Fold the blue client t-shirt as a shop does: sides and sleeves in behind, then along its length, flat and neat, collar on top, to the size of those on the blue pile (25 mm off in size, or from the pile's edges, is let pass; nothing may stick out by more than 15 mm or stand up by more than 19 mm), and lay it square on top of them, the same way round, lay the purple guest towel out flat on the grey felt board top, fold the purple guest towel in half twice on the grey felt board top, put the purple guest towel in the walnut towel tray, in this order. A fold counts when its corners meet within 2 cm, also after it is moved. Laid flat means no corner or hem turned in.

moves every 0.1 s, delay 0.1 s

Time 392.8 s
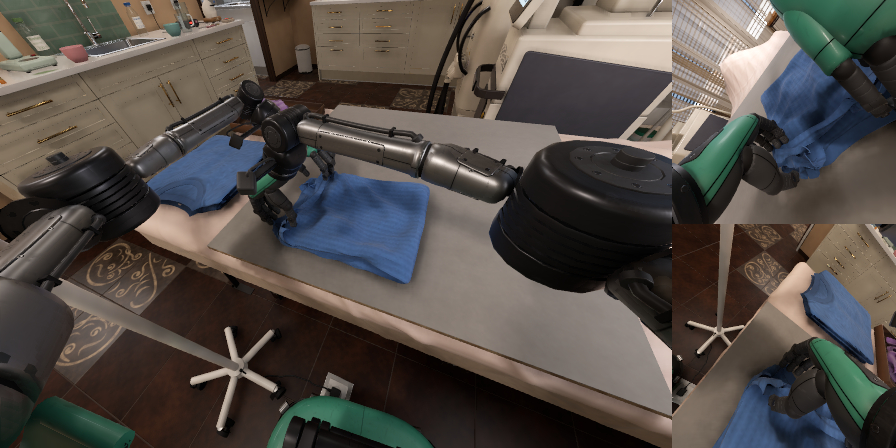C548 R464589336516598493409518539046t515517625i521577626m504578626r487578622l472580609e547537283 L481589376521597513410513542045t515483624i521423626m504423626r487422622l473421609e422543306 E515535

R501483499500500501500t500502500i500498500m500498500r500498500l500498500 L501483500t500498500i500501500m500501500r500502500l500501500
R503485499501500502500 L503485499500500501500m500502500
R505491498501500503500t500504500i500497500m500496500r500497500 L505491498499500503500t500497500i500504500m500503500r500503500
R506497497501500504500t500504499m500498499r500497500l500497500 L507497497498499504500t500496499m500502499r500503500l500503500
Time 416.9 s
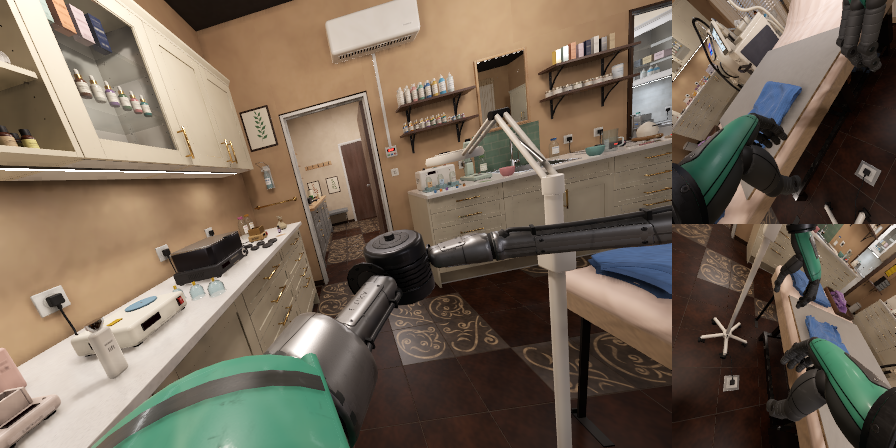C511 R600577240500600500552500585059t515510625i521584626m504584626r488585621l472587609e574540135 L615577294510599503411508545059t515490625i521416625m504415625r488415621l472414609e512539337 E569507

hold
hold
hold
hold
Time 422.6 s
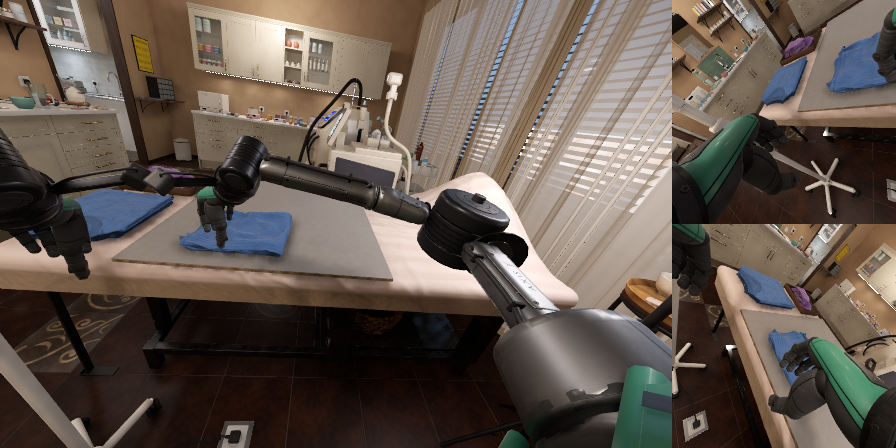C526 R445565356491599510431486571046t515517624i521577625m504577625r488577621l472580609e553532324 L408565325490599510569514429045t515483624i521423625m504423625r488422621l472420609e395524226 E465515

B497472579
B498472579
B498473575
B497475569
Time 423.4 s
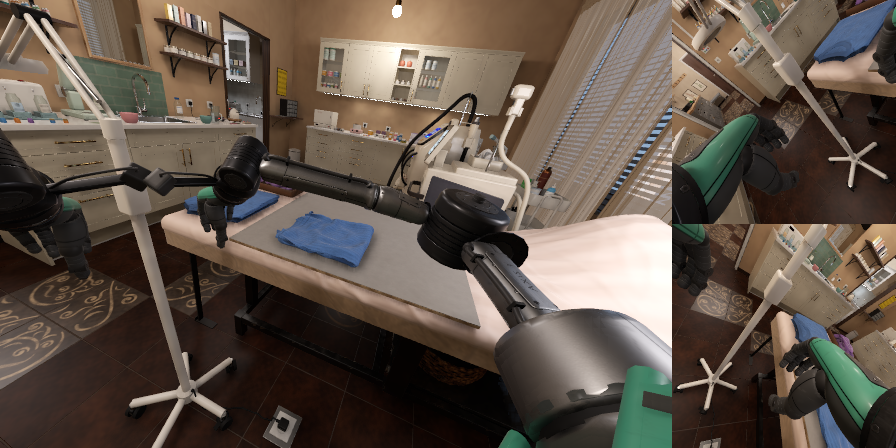C526 R445565356491599510431486571046t515517624i521577625m504577625r488577621l472580609e552532325 L408565325490599510569514429045t515483624i521423625m504423625r488422621l472420609e395524225 E465515

B500496513
B502500505
B505504506
B510508513
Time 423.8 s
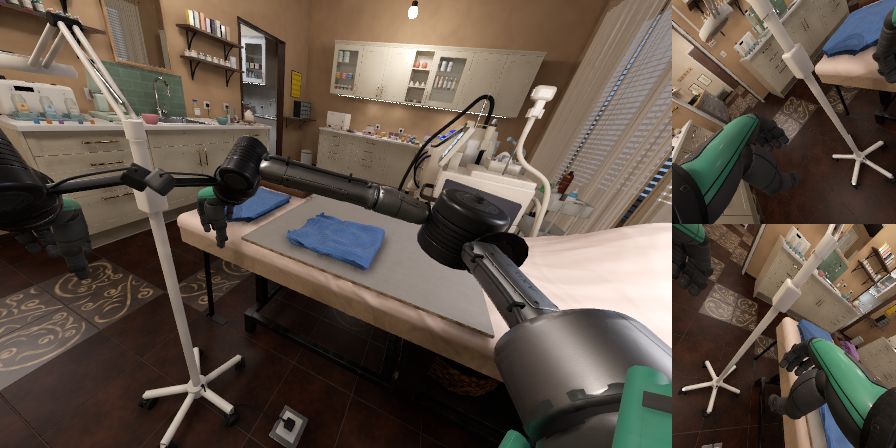C526 R445565356491599510431486571046t515517624i521577625m504577625r488577621l472580609e551532325 L408565325490599510569514429045t515483624i521423625m504423625r488422621l472420609e395524224 E465515

B515513520
B520517526
B524520531
B527523536
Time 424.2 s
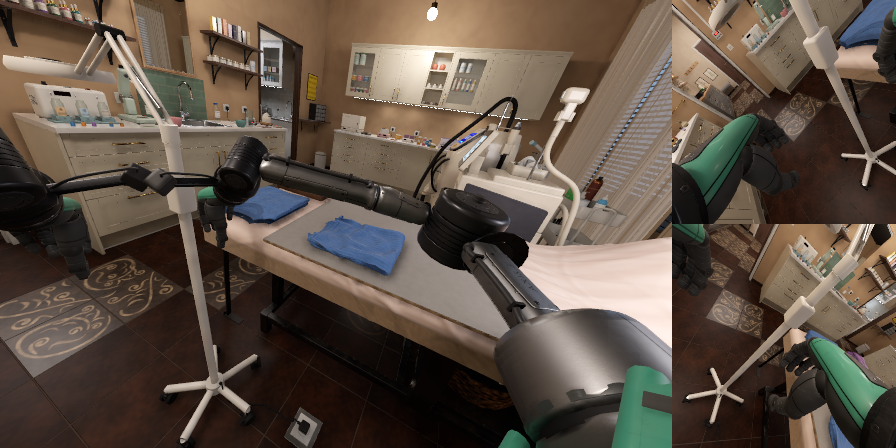C526 R445565356490599510431486571046t515517624i521577625m504577625r488577621l472580609e554532325 L408565325490599510569514429045t515483624i521423625m504423625r488422621l472420609e397524225 E465515

B530525540
B532528543
B534530546
B536532548
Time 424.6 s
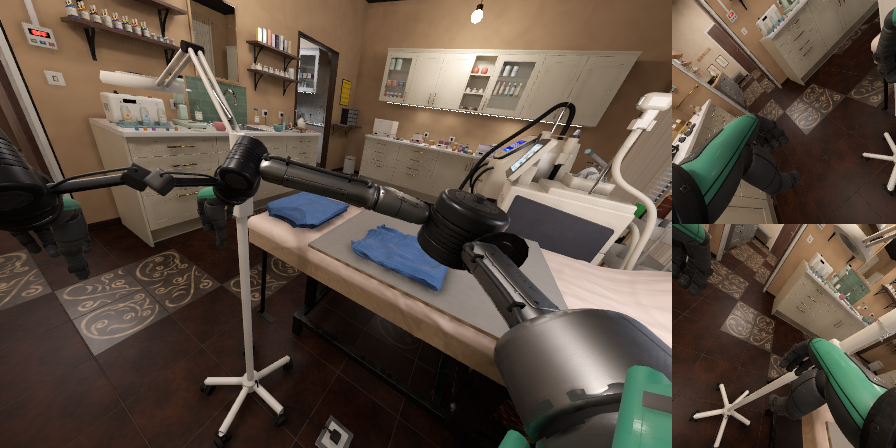C526 R445565356490599510431486571046t515517624i521577625m504577625r488577621l472580609e555532324 L408565325490599510569514429045t515483624i521423625m504423625r488422621l472420609e398524225 E465515

B537532549
B537532550
B537532549
B536531548
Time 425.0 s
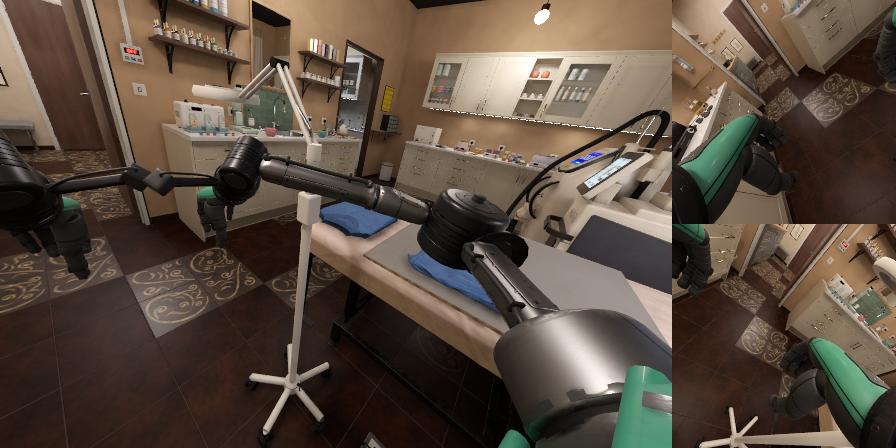C526 R445565356491599510431486571046t515517624i521577625m504577625r488577621l472580609e556532324 L408565325490599510569514429045t515483624i521423625m504423625r488422621l472420609e398524225 E465515

B534529546
B532527543
B529525539
B526523535
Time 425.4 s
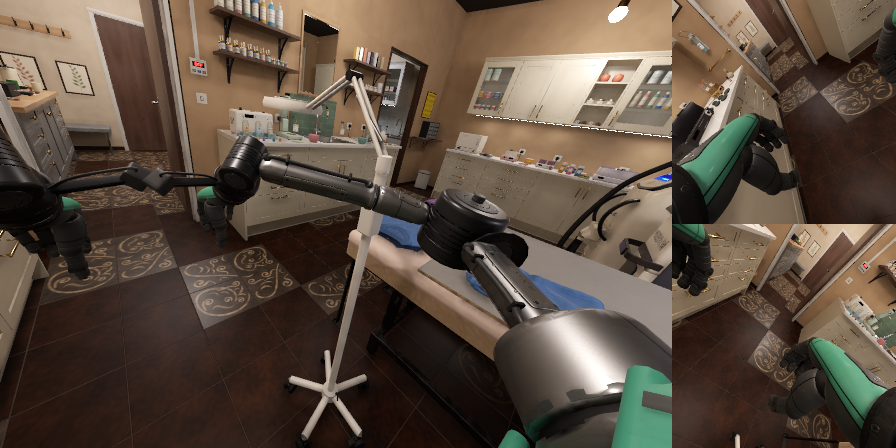C526 R445565356491599510431486571046t515517624i521577625m504577625r488577621l472580609e555532324 L408565325490599510569514429045t515483624i521423625m504423625r488422621l472420609e398524225 E465515

B523519530
B519516524
B514512519
B509508513
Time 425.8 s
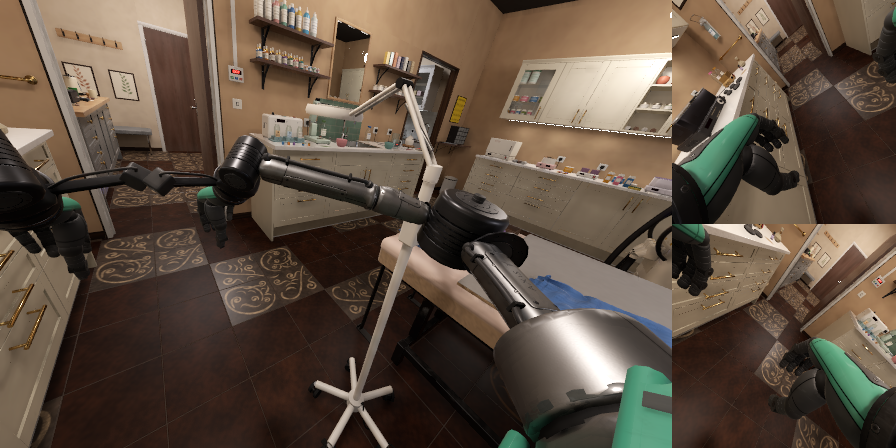C526 R445565356491599510431486571046t515517624i521577625m504577625r488577621l472580609e554532325 L408565325491599510569514429045t515483624i521423625m504423625r488422621l472420609e397524224 E465515

B505503506
hold
B501500500
B502500500
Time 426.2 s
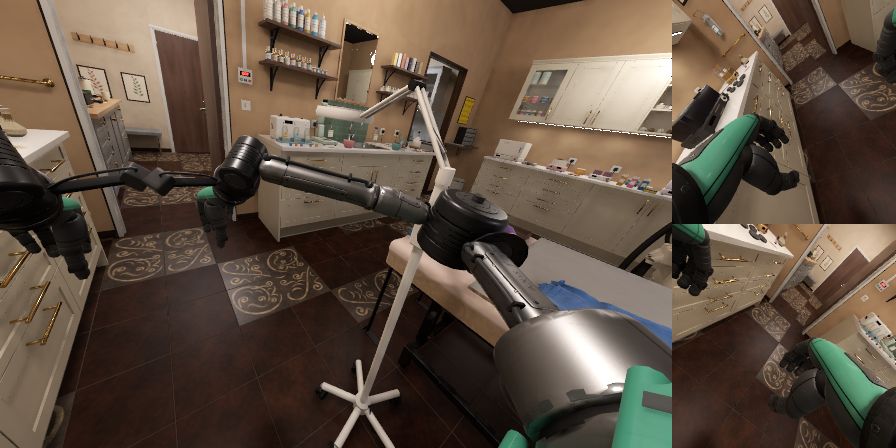C526 R445565356491599510431486571046t515517624i521577625m504577625r488577621l472580609e551532325 L408565325490599510569514429045t515483624i521423625m504423625r488422621l472420609e395524224 E465515

B504500500
B505500500
B507500500
B508500500
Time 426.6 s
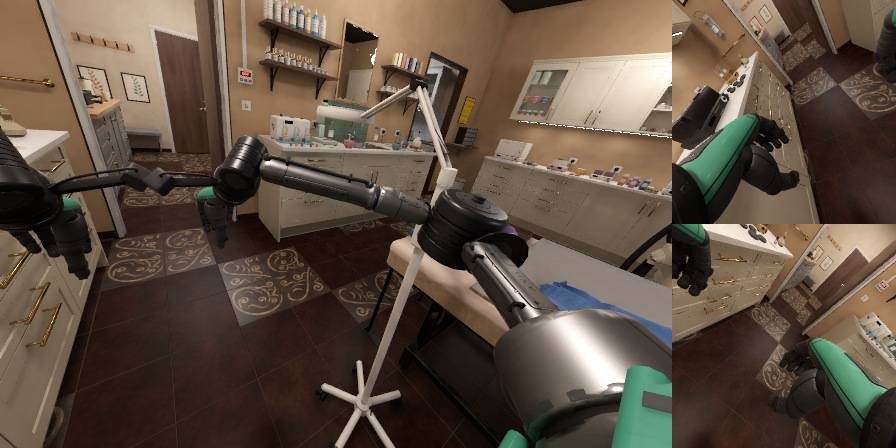C526 R445565356491599510431486571046t515517624i521577625m504577625r488577621l472580609e552532325 L408565325490599510569514429045t515483624i521423625m504423625r488422621l472420609e396524223 E465515

B508500500
B509500500
B511500500
B512500500
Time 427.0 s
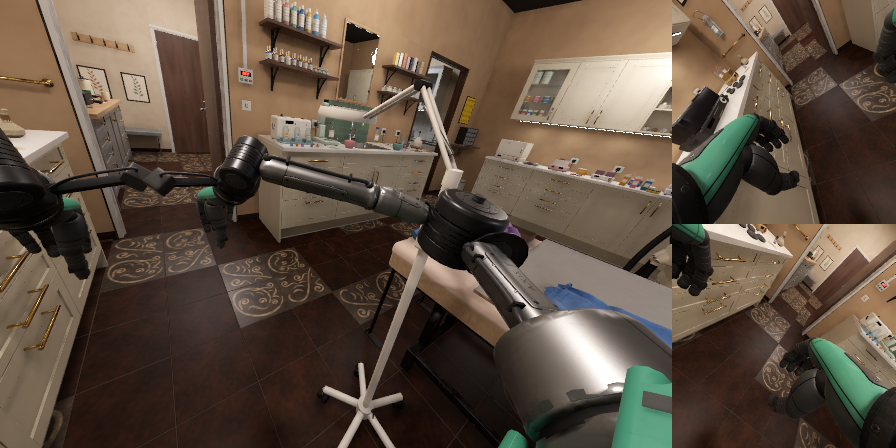C526 R445565356491599510431486571046t515517624i521577625m504577625r488577621l472580609e552532325 L408565325490599510569514429045t515483624i521423625m504423625r488422621l472420609e396524223 E465515

B513500500
B514500500
B515500500
B516500500
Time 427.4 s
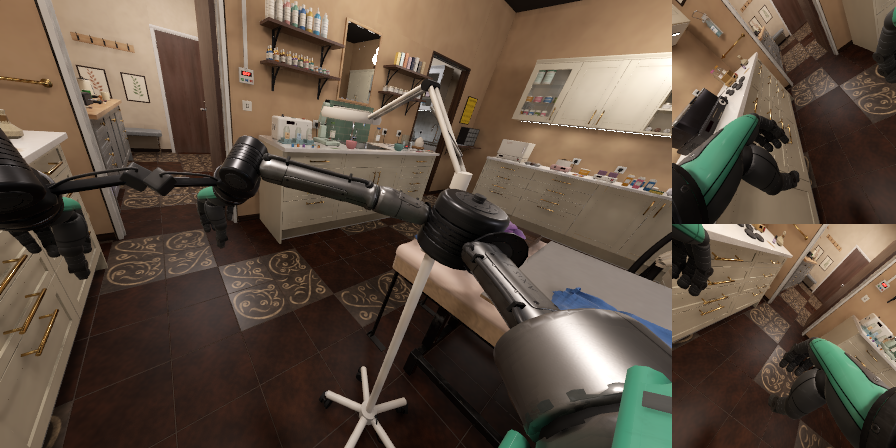C526 R445565356491599510431486571046t515517624i521577625m504577625r488577621l472580609e552532325 L408565325490599510569514429045t515483624i521423625m504423625r488422621l472420609e396524223 E465515

B518500500
B519500500
B520500500
B521500500
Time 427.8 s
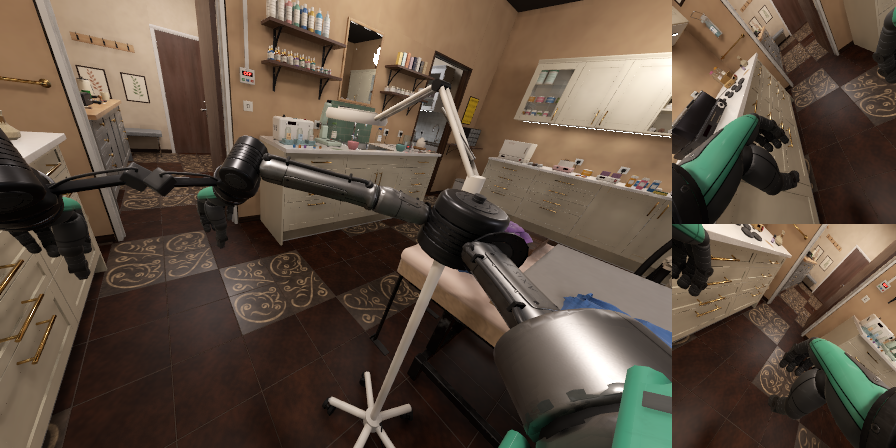C526 R445565356491599510431486571046t515517624i521577625m504577625r488577621l472580609e552532325 L408565325490599510569514429045t515483624i521423625m504423625r488422621l472420609e396524223 E465515

B522500500
B522500500
B523500500
B525500500
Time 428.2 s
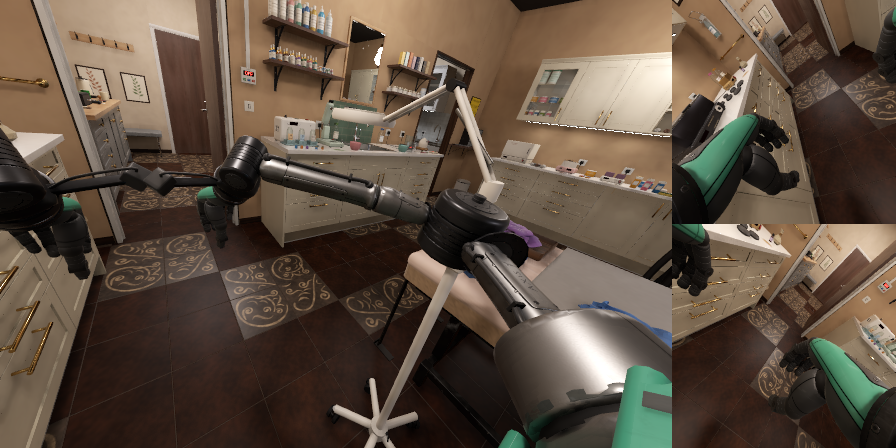C526 R445565356491599510431486571046t515517624i521577625m504577625r488577621l472580609e552532324 L408565325490599510569514429045t515483624i521423625m504423625r488422621l472420609e396524223 E465515

B526500500
B527500500
B527500500
B528500500
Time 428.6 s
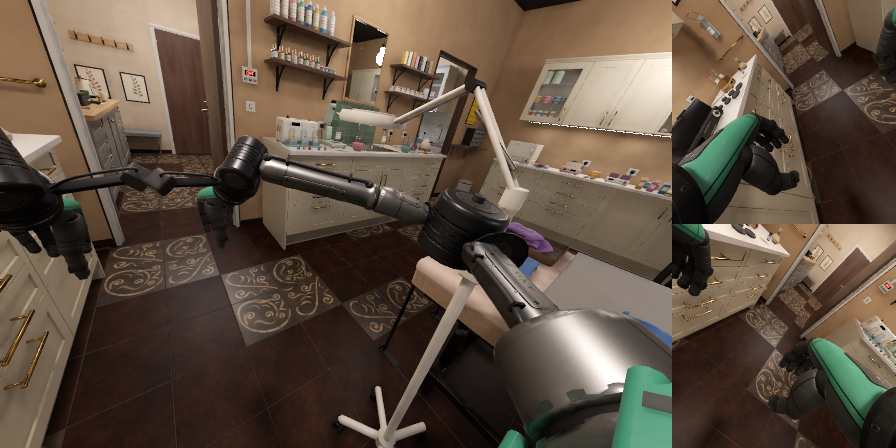C526 R445565356491599510431486571046t515517624i521577625m504577625r488577621l472580609e552532324 L408565325490599510569514429045t515483624i521423625m504423625r488422621l472420609e396524222 E465515

B529500500
B530500500
B531500500
B532500501
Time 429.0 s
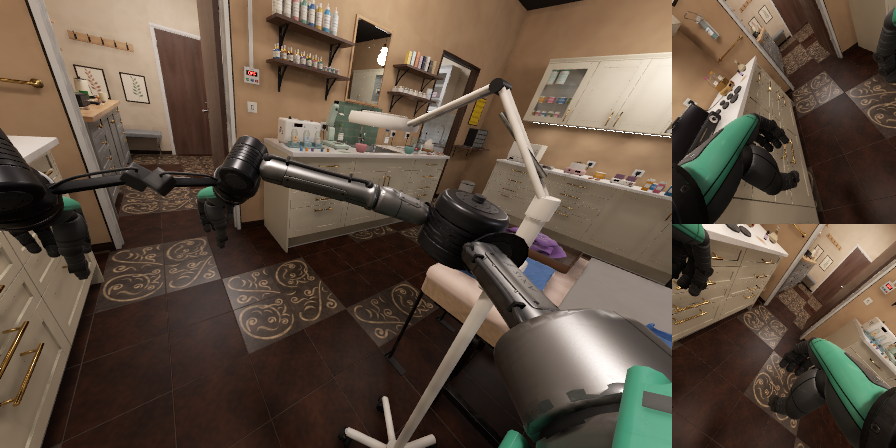C526 R445565356491599510431486571046t515517624i521577625m504577625r488577621l472580609e552532324 L408565325490599510569514429045t515483624i521423625m504423625r488422621l472420609e396524222 E465515

B533500501
B533500500
B534500499
B535500500
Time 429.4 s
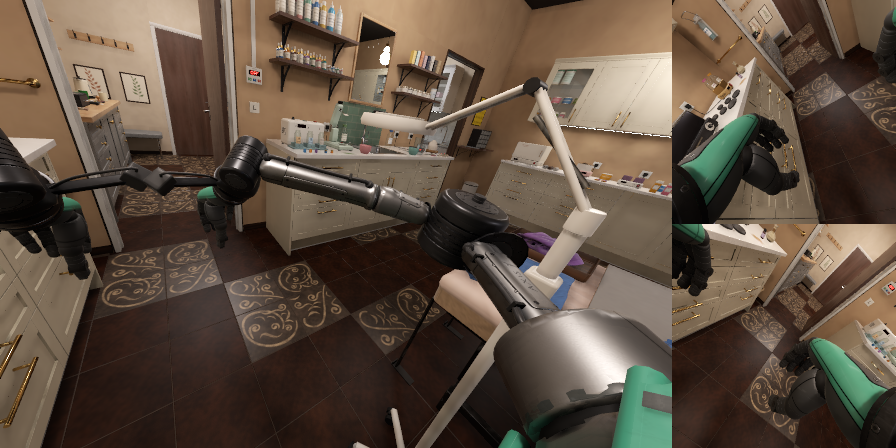C526 R445565356491599510431486571046t515517624i521577625m504577625r488577621l472580609e552532324 L408565325490599510569514429045t515483624i521423625m504423625r488422621l472420609e396524222 E465515

B535500500
B536500500
B536500500
B537500501
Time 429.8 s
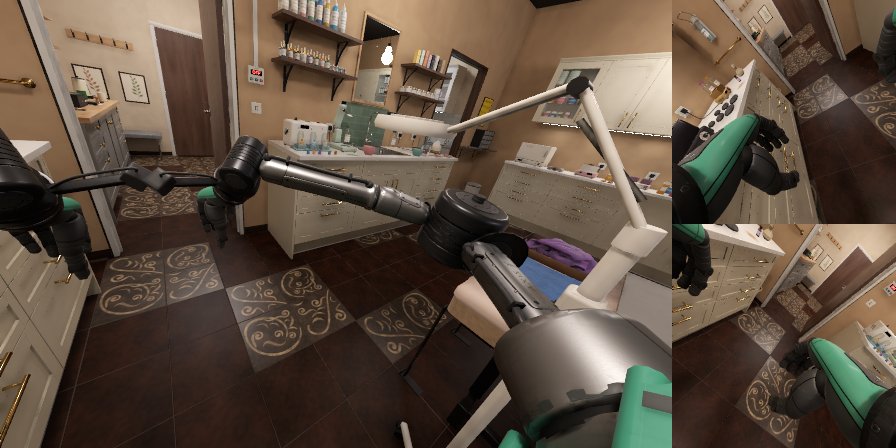C526 R445565356491599510431486571046t515517624i521577625m504577625r488577621l472580609e552532324 L408565325490599510569514429045t515483624i521423625m504423625r488422621l472420609e396524222 E465515

B537500500
B538500500
B539500500
B539500500
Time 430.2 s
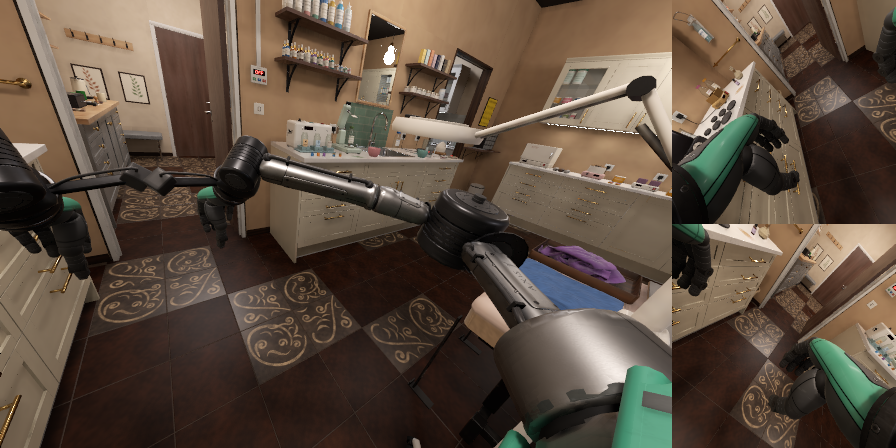C526 R445565356491599510431486571046t515517624i521577625m504577625r488577621l472580609e552532324 L408565325490599510569514429045t515483624i521423625m504423625r488422621l472420609e396524222 E465515

B539500500
B540500500
B541500500
B541500500
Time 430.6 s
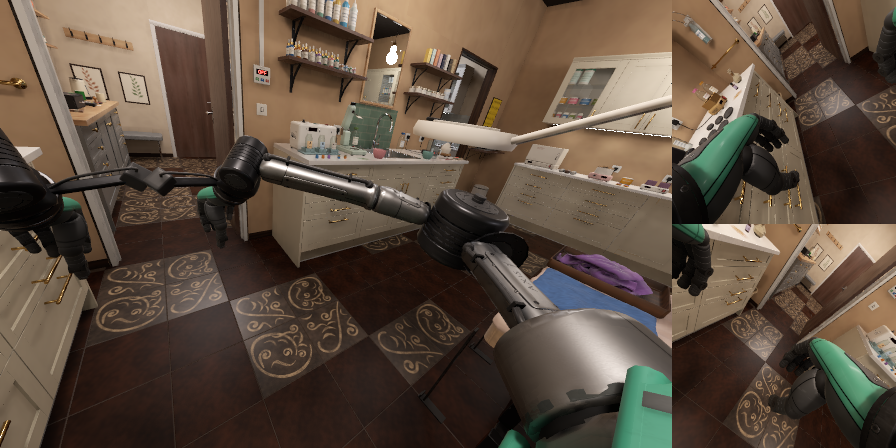C526 R445565356491599510431486571046t515517624i521577625m504577625r488577621l472580609e552532324 L408565325490599510569514429045t515483624i521423625m504423625r488422621l472420609e396524222 E465515

B540500500
B540500500
B541500500
B542500500
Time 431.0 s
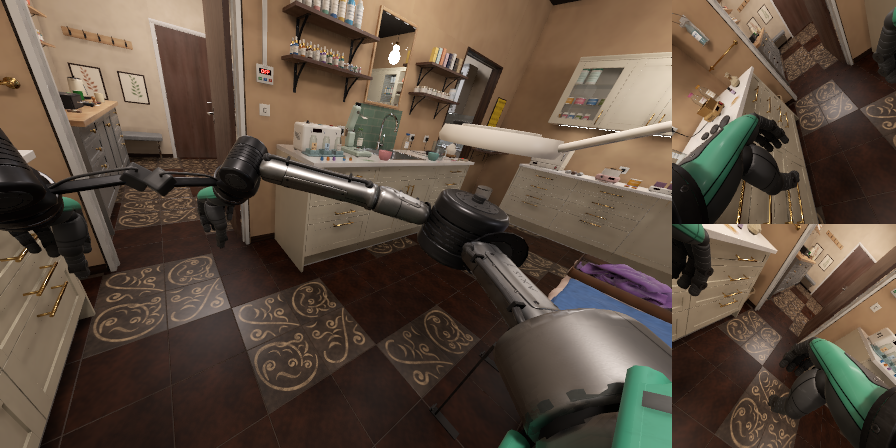C526 R445565356491599510431486571046t515517624i521577625m504577625r488577621l472580609e552532324 L408565325490599510569514429045t515483624i521423625m504423625r488422621l472420609e397524222 E465515

B542500500
B541500500
B541500501
B541500501
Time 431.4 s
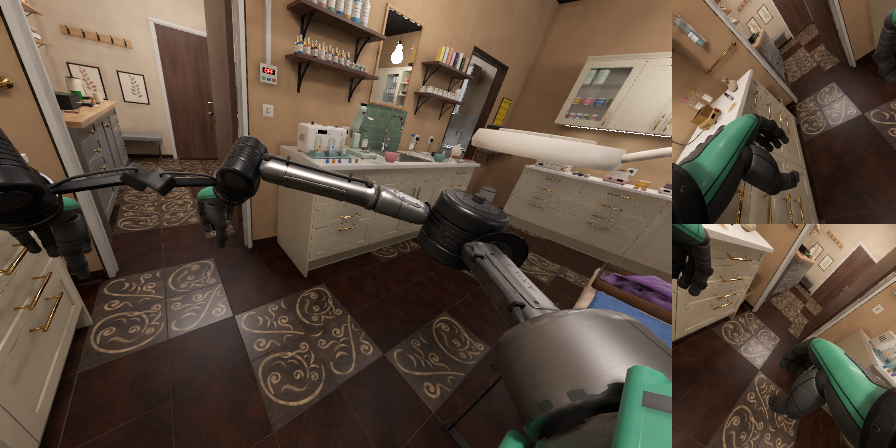C526 R445565356491599510431486571046t515517624i521577625m504577625r488577621l472580609e553532323 L408565325490599510569514429045t515483624i521423625m504423625r488422621l472420609e397524222 E465515

B542500500
B542500500
B542500500
B541500500
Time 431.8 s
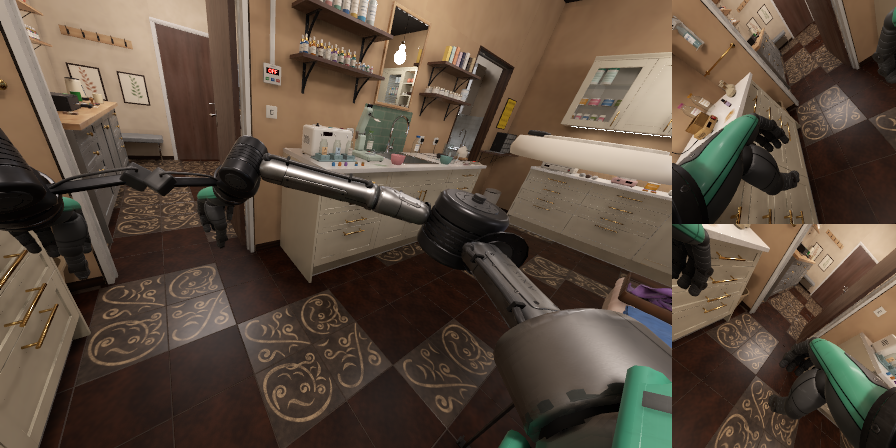C526 R445565356491599510431486571046t515517624i521577625m504577625r488577621l472580609e553532324 L408565325490599510569514429045t515483624i521423625m504423625r488422621l472420609e397524222 E465515

B541500500
B541500500
B541500500
B541500500
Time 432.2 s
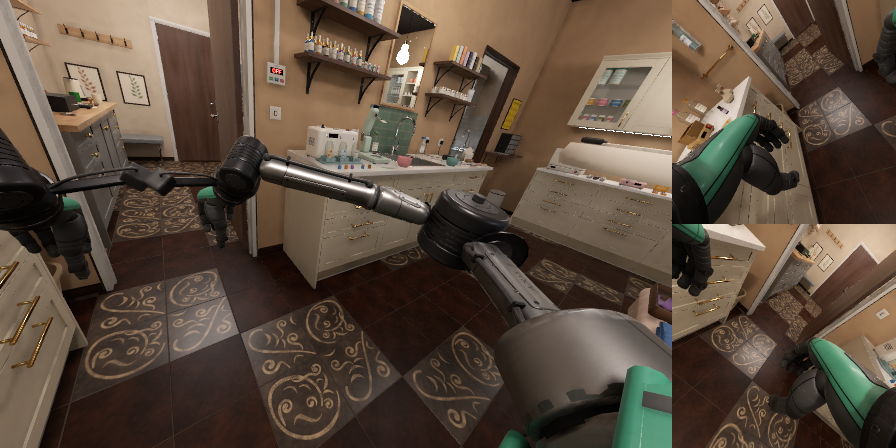C526 R445565356491599510431486571046t515517624i521577625m504577625r488577621l472580609e552532324 L408565325490599510569514429045t515483624i521423625m504423625r488422621l472420609e397524222 E465515

B540500500
B540500500
B539500500
B539500500
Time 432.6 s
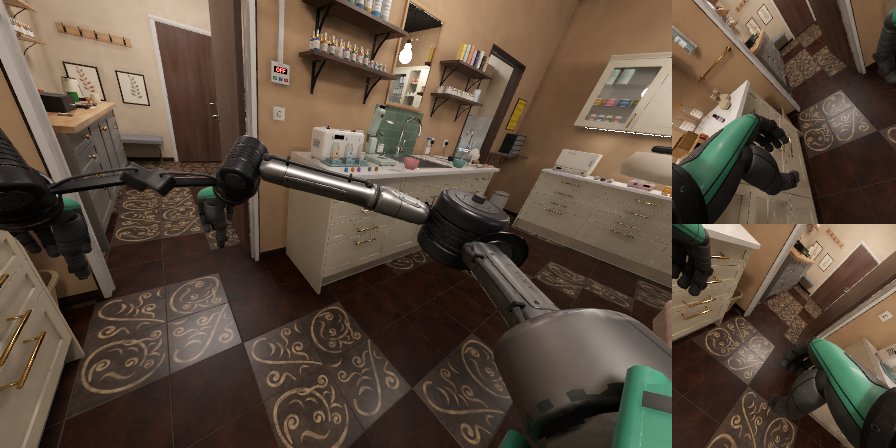C526 R445565356491599510431486571046t515517624i521577625m504577625r488577621l472580609e552532324 L408565325490599510569514429045t515483624i521423625m504423625r488422621l472420609e397524222 E465515

B539500500
B539500500
B538500500
B537500500
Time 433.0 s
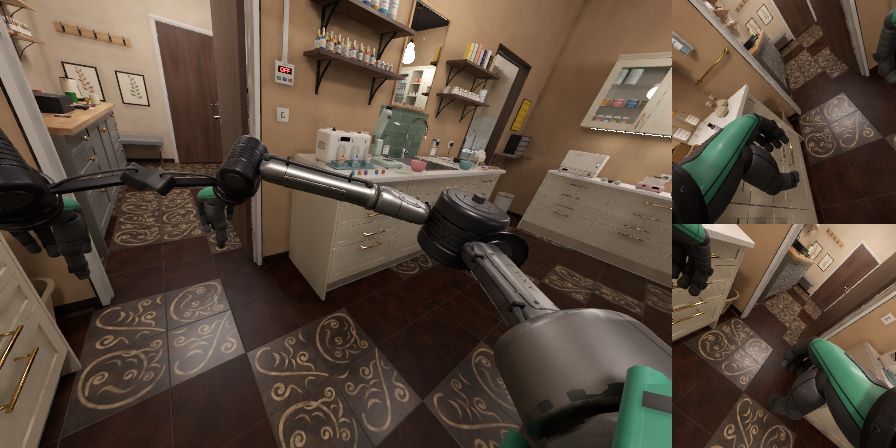C526 R445565356491599510431486571046t515517624i521577625m504577625r488577621l472580609e552532324 L408565325490599510569514429045t515483624i521423625m504423625r488422621l472420609e397524222 E465515

B537500501
B537500501
B536500500
B535500500
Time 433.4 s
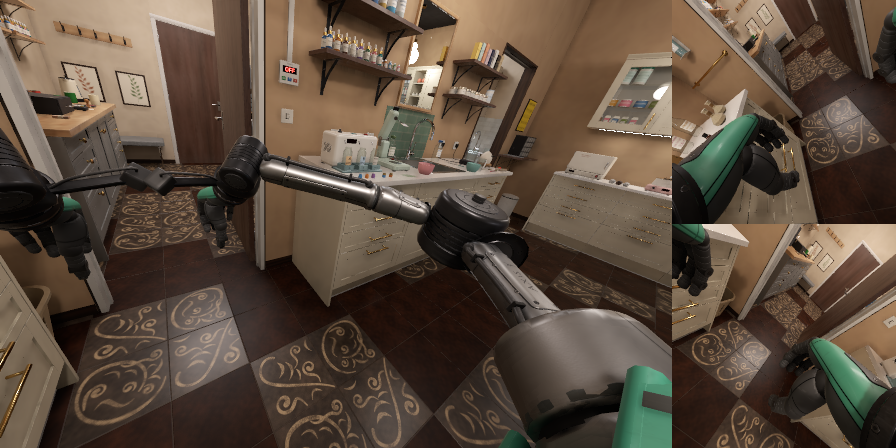C526 R445565356491599510431486571046t515517624i521577625m504577625r488577621l472580609e552532324 L408565325490599510569514429045t515483624i521423625m504423625r488422621l472420609e396524222 E465515

B534500500
B534500500
B533500500
B532500500
